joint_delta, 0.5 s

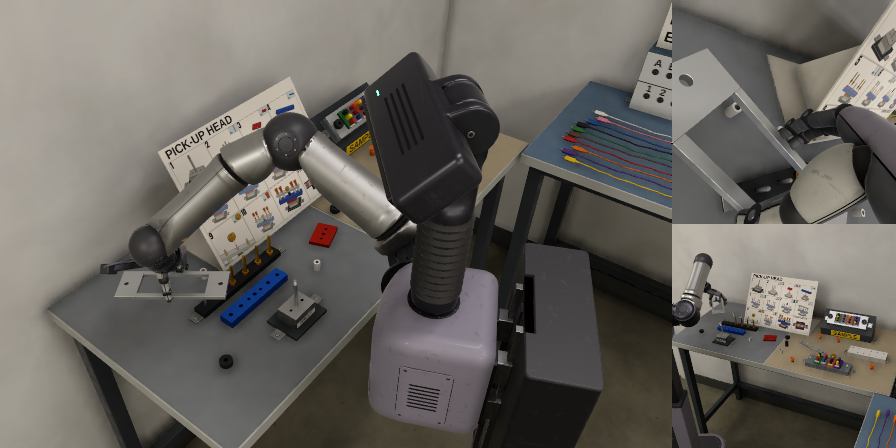R joints 128 12 26 87 108 69 -53, 552 -178 964, -1 3 -100, 23 -97 -4, 66, tips 12 0 105, 20 79 105, 5 79 105, -8 36 47. Torso joints 784. Base. Camera 55 565 1833, 17 -74 -65, -97 -22 0

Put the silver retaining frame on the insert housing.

R593591469639379364347485t501525499i499486501m500488499r500500500 B500500500
